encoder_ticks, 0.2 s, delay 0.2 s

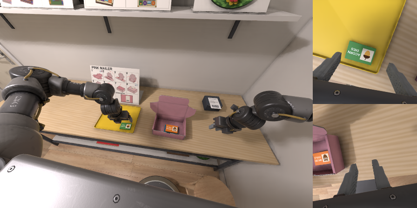R joints 92 49 -107 124 -60 -19 -20, 475 -252 162, 26 20 -95, 4 -98 -20, 29. L joints 86 47 -113 121 -64 -28 -11, 457 306 96, 24 1 -97, 16 -99 3, 92. Torso joints 807. Base. Head 11 49. Camera 127 16 700, 65 13 -75, 19 -98 0
3095,2606,825,3461,1367,1836,1815,29,3029,2583,763,3420,1316,1727,1925,92,807,0,0,2048,2176,2602

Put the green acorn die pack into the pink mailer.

3096,2606,825,3461,1367,1835,1815,29,3025,2597,758,3425,1325,1705,1854,92,807,0,0,2048,2175,2602
